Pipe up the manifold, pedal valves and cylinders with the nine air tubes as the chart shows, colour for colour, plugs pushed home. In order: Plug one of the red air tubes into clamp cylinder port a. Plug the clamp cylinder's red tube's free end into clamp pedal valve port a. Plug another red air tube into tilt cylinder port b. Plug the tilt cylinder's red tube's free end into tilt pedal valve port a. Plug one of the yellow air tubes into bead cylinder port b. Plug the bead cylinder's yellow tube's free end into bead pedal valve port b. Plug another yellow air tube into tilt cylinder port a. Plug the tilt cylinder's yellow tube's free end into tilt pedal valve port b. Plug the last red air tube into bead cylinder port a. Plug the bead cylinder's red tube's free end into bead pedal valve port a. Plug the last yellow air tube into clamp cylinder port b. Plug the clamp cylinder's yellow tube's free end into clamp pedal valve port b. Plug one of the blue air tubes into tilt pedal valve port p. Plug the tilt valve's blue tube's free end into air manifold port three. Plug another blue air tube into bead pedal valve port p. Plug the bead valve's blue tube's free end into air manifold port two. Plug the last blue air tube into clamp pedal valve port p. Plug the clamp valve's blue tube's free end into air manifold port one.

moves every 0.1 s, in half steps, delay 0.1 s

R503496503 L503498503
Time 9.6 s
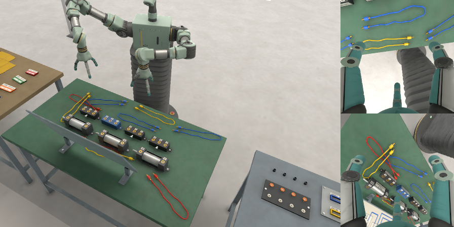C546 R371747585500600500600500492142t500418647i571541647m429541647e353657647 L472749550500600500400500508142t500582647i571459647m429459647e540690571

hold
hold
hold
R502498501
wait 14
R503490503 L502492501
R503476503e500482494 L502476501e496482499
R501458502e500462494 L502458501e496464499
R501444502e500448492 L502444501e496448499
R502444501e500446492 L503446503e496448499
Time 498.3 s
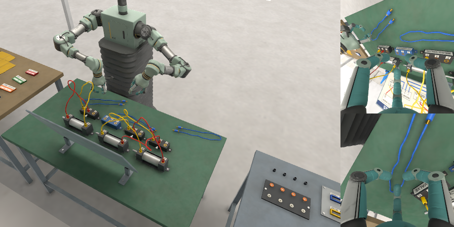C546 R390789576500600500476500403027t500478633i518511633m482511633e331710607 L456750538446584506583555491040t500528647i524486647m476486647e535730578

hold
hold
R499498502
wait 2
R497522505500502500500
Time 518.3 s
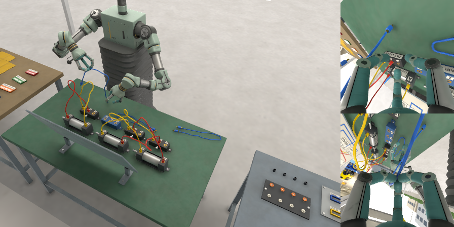C546 R384731564561571464551500586004t500489632i509505633m494506632e317736627 L413782549439579507578562492040t500528647i524486647m476486647e504763580

hold
R499498502
hold
hold
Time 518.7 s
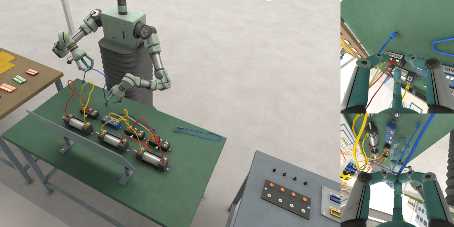C546 R384731564561571464551500586004t500489632i509505633m494506632e317736627 L413782549439579507578562492040t500528647i524486647m476486647e504763580

hold
hold
hold
hold
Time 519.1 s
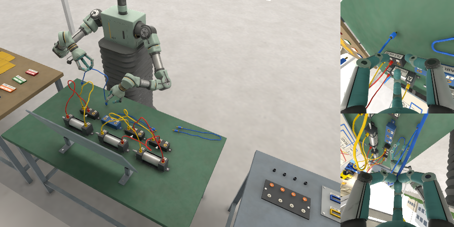C546 R384731564561571464551500586004t500489632i509505633m494506632e316736627 L413782549439579507578562492040t500528647i524486647m476486647e504763580

hold
hold
hold
hold
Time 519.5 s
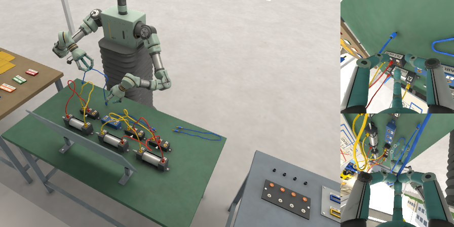C546 R384731564561571464551500586004t500489632i509505633m494506632e316736627 L413782549439579507578562492040t500528647i524486647m476486647e504763580

hold
hold
hold
hold
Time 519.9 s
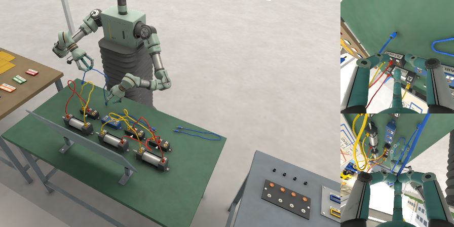C546 R384731564561571464551500586004t500489632i509505633m494506632e316736627 L413782549439579507578562492040t500528647i524486647m476486647e504763580

hold
hold
hold
hold
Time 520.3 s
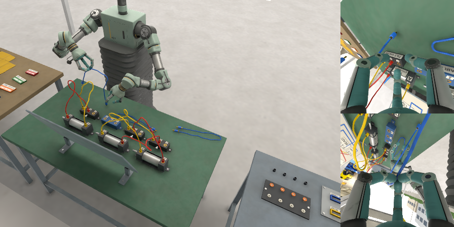C546 R384731564561571464551500586004t500489632i509505633m494506632e316736627 L413782549439579507578562492040t500528647i524486647m476486647e504763580

L508486521e505502505
L518476541e521498509
L528464563e536490511
L533458574
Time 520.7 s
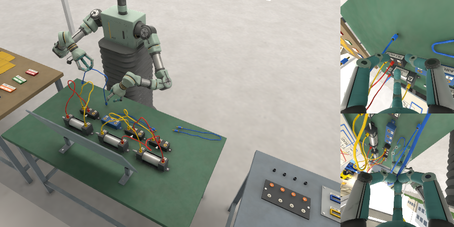C546 R384731564561571464551500586004t500489632i509505633m494506632e316736627 L414780551439579507578562492040t500528647i524486647m476486647e505763580

L529460569
L524466558
L515478537
hold
